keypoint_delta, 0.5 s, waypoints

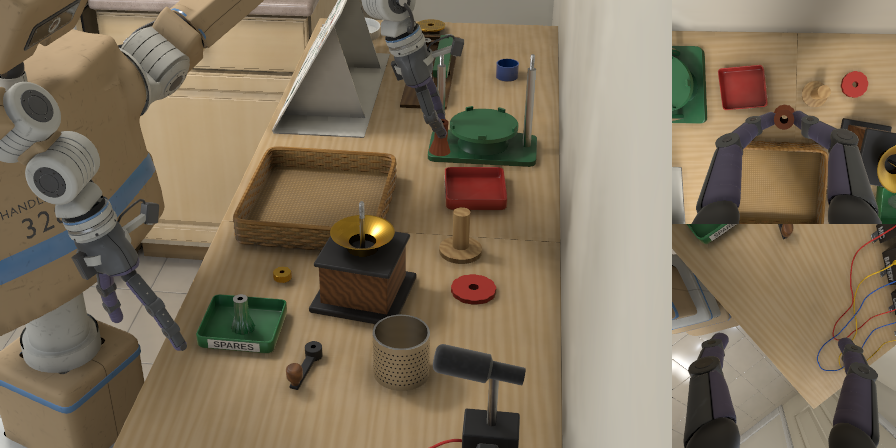R -268 824 1068, 29 96 -5, 67 -24 -70, 126, tips 0 -74 146, 0 74 147. L 147 828 1600, 36 93 -5, -11 -1 -99, 15, tips 0 16 145, 0 -15 146. Base. Camera 1025, -2 54 84, 100 3 0

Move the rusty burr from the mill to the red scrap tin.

R500500500 L562564584511498538498498508t500487495i500519492 B500500500
